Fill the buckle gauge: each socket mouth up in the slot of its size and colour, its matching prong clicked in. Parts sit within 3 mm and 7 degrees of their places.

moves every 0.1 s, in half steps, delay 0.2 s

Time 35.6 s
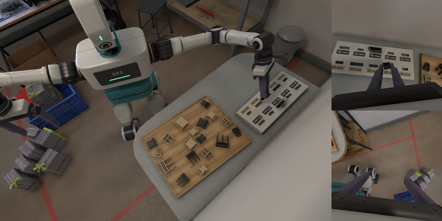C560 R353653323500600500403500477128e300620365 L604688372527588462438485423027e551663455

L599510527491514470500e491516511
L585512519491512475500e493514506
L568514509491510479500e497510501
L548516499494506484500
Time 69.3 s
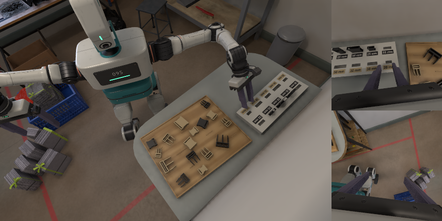C560 R353653323500600500403500477128e300620365 L581692362533587462426499433040e551659458

L434502513528498527500
L434504513526498526500
L434504511526498526500
L434506511526498526500
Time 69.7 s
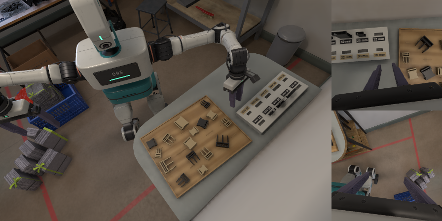C560 R353653323500600500403500477128e300620365 L565692365513598484428498431040e555653447

L434506511526496526500
L434508513528496525500
L434510513527498524500
L436512512524498525500
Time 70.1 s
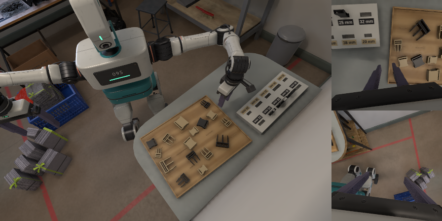C560 R353653323500600500403500477128e300620365 L550693368494600504430499429040e557649438

L446514510521498522500
L458516506518498519500
L472514504513498514500
L486514503509498508500
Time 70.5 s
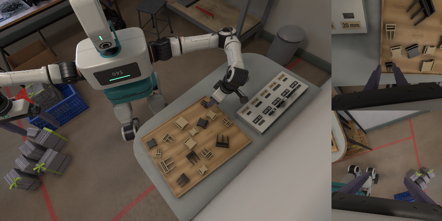C560 R353653323500600500403500477128e300620365 L537696370477595522431500428040e558647430

L495508502505500504500
L497502501
hold
hold
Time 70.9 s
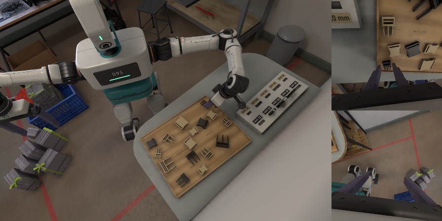C560 R353653323500600500403500477128e300620365 L534698371472592527432501427040e558647427

L500510500
L500520500
L500526500
L500524500e498498506
L500516500e500498506
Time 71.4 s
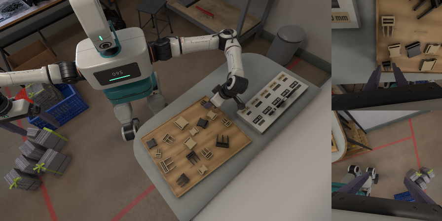C560 R353653323500600500403500477128e300620365 L534700371472592527431500427040e558648427

L500508500e498496504
Le500498500
hold
L500500500500500500460
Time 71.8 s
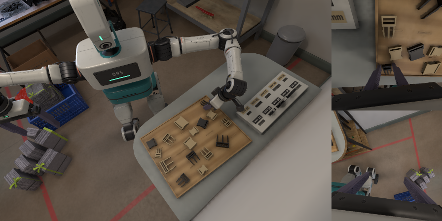C560 R353653323500600500403500477128e300620365 L534704371472592527431500427040e558647428

hold
hold
hold
hold
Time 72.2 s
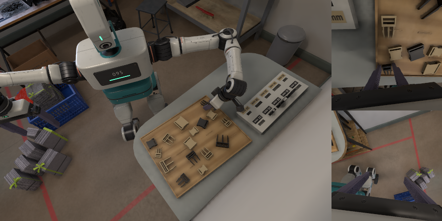C560 R353653323500600500403500477128e300620365 L534704371472592527431500427036e558647428

L500492500
L500484500
L500480500
L500480500
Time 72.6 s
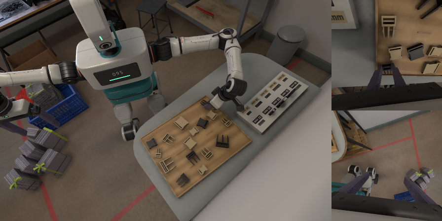C560 R353653323500600500403500477128e300620365 L534703371472592527431500427032e558647428

L500486500
hold
hold
hold
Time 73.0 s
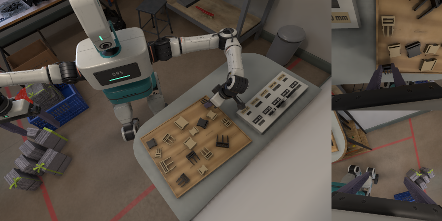C560 R353653323500600500403500477128e300620365 L534700371472592527431500427032e558647428

L507494499495500496500
L514486497491500492500
L526480494486502487500
L539478490482502481500
L550478489479502478500
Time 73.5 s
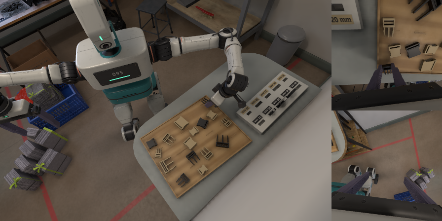C560 R353653323500600500403500477128e300620365 L536698371474594524431500427032e558647429

L559478488476502475500
L562480487474502474500
L563482485472502473500
L563482485472502473500
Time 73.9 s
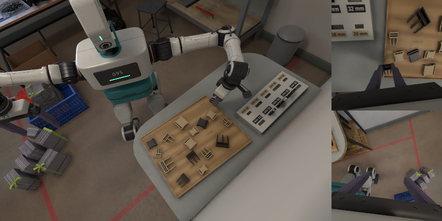C560 R353653323500600500403500477128e300620365 L546693368490599508430499428032e558648435

L565482486474504474500
L565482486474504474500
L563484485472502473500
L563486485472502473500
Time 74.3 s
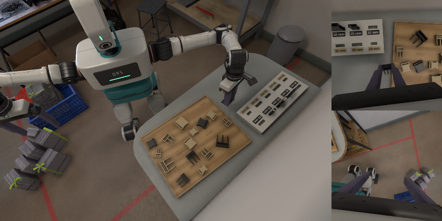C560 R353653323500600500403500477128e300620365 L558690366507599490429498430032e556651443

L565486486474502474500e484530543
L565486486473502476500e482532542
L563486485472502475500e479530539
L565488486472502473500
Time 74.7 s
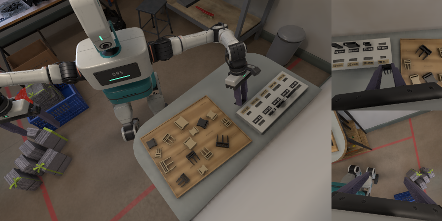C560 R353653323500600500403500477128e300620365 L574686362528591468427498432032e553656452

L565488486472502473500
L565490486472502473500
L565492486472502473500
L565494486472502473500
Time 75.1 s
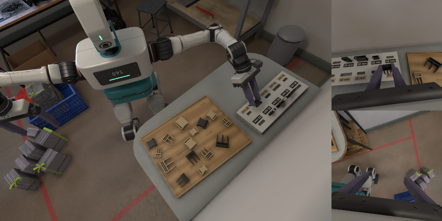C560 R353653323500600500403500477128e300620365 L586684359541578452425498433032e549662461

L562496487473504476500e477530523
L555500488476502479500
L545504491482500481500
L531508494487500486500
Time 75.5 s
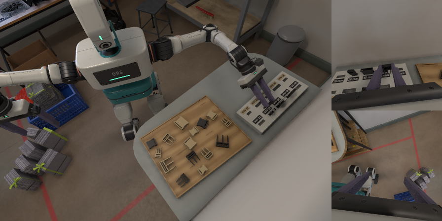C560 R353653323500600500403500477128e300620365 L602682355554554436424500435032e544668467

L517510496491502492500
L507506499
L502502501498500499500
hold
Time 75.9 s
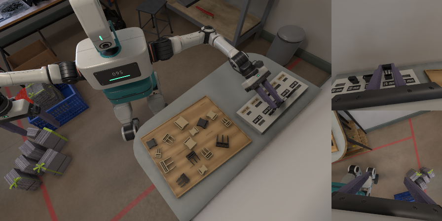C560 R353653323500600500403500477128e300620365 L609683354559541430423501436032e541671469

hold
L500504500
L500510500498500499500
L500512500
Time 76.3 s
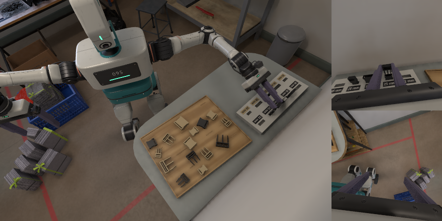C560 R353653323500600500403500477128e300620365 L609684354559540430423501436032e541671469

L500508500
L499508502
L499510502
L500510500
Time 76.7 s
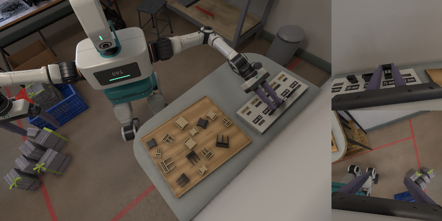C560 R353653323500600500403500477128e300620365 L609686354559539429423500436032e541672470

L500508500
L500504500
L500502500
hold
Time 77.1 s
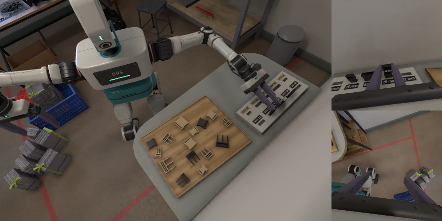C560 R353653323500600500403500477128e300620365 L609688354559539429423500436032e540672470

hold
L500508500
L500516500
L500518500
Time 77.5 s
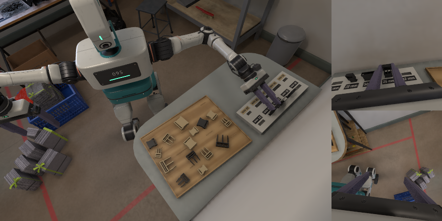C560 R353653323500600500403500477128e300620365 L609688354559539429423500436032e540672470

L500518500
L500516500
L500514500
L500510500
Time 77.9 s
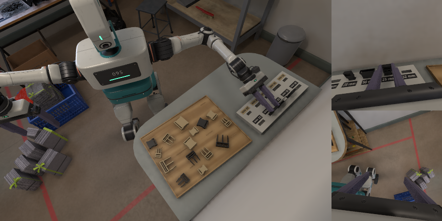C560 R353653323500600500403500477128e300620365 L609692354559539429423500436032e540673470

L500512500
hold
hold
L500502500
